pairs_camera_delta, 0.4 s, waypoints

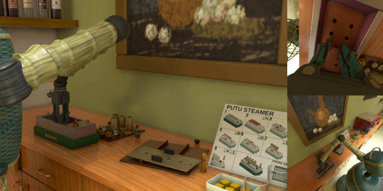R -434 124 1669, -1 98 18, 68 -12 72, 36. Base. Camera 536, 1 -98 -19

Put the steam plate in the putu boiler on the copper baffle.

position x=+31 y=-53 z=-36 rotation rx=+0.1 ry=-0.3 rz=+0.0 grip=-8 | base forward=+0 left=+0 turn_left=+0.0
